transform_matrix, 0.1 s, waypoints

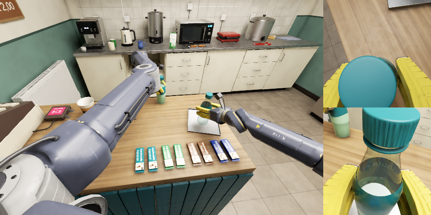R 730 155 98, 52 74 -42, 82 -57 0, 58. L 767 452 107, 20 -53 -82, -94 -35 -1, 57. Camera 93 44 596, 66 40 -63, 52 -85 0
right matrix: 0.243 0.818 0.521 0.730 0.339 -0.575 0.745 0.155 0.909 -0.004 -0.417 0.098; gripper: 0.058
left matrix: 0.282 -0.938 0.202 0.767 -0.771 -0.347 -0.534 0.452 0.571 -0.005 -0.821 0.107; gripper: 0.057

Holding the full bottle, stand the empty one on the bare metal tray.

right matrix: 0.243 0.818 0.521 0.730 0.340 -0.575 0.744 0.155 0.909 -0.004 -0.418 0.098; gripper: 0.088
left matrix: 0.281 -0.938 0.201 0.767 -0.771 -0.346 -0.535 0.451 0.572 -0.005 -0.820 0.106; gripper: 0.049
